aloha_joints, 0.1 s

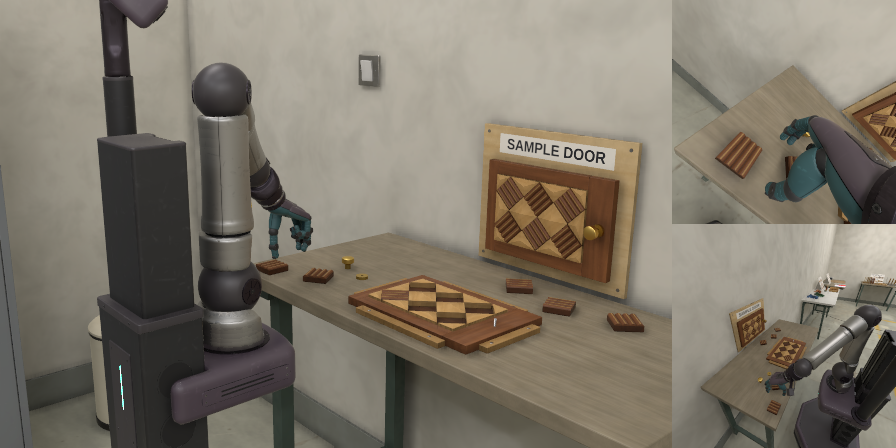R joints -14 0 34 123 -43 35 71, 367 249 863, 1 -1 -100, 99 14 1, 68, tips 15 5 125, 24 88 125, 7 88 125, -10 40 66, -22 39 59. Torso joints 494. Base. Camera -620 -1150 1377, 61 75 -26, 78 -63 0
[-0.252, -0.003, 0.589, 2.147, -0.756, 0.615, 1.247, 0.71, 0.015, 0.005, 0.125, 0.024, 0.088, 0.125, 0.007, 0.088, 0.125, -0.010, 0.040, 0.066, -0.022, 0.039, 0.059, 0.494, 0.000, 0.000, 0.000]

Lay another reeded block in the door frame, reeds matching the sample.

[-0.361, 0.129, 0.664, 2.077, -0.934, 0.790, 1.593, 0.71, 0.015, 0.005, 0.125, 0.024, 0.088, 0.125, 0.007, 0.088, 0.125, -0.010, 0.041, 0.066, -0.021, 0.039, 0.059, 0.494, 0.000, 0.000, 0.000]
